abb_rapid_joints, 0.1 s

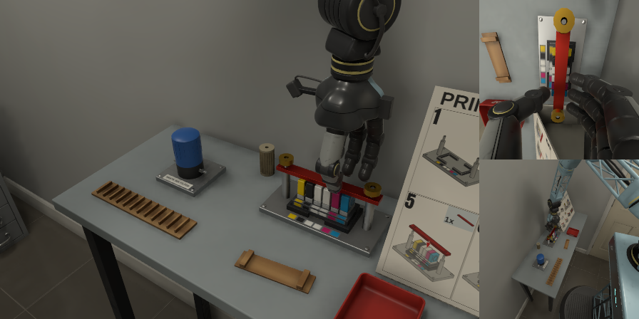R joints 44 64 1 94 -2 21 -34, 552 -467 113, 0 0 -100, 99 -13 0, 29, tips 0 -27 176, 30 25 178, 0 25 178, -30 25 178. Torso joints 806. Camera -22 -605 536, 71 42 -56, 47 -88 -6
MoveAbsJ [44.1,64.4,0.7,94.1,-2.1,21.4,-34.3], vmax, fine, tool0;
g_MoveTo 29.0;
Set_thumb [0.0,-27.4,175.8];
Set_index [30.3,25.2,177.8];
Set_middle [0.0,24.9,178.1];
Set_ring [-30.3,25.0,177.7];
Set_torso [805.6];

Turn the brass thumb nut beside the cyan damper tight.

MoveAbsJ [47.5,65.0,1.3,92.3,-2.9,22.7,-36.7], vmax, fine, tool0;
g_MoveTo 27.6;
Set_thumb [0.0,-27.2,175.4];
Set_index [30.3,25.3,177.8];
Set_middle [0.0,24.5,178.0];
Set_ring [-30.3,24.7,177.9];
